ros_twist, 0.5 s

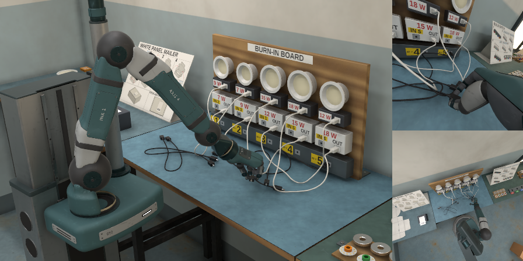R 275 438 49, -21 35 -91, 85 53 0, 3, tips 15 35 124, 15 62 125, 6 44 66. Base. Camera 1169 -713 802, -65 66 -38, 73 68 -5

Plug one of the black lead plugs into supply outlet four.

twist: {linear: {x: 0.064, y: -0.039, z: 0.142}, angular: {x: -0.30, y: -0.27, z: 0.31}}
gripper: {position: 0.000}
thumb: {thumb_x: 0.001, thumb_y: 0.003, thumb_z: 0.001}
index: {index_x: 0.001, index_y: -0.003, index_z: 0.000}
middle: {middle_x: 0.000, middle_y: 0.000, middle_z: 0.000}
cmd_vel: {linear: {x: 0.000, y: 0.000}, angular: {z: 0.000}}
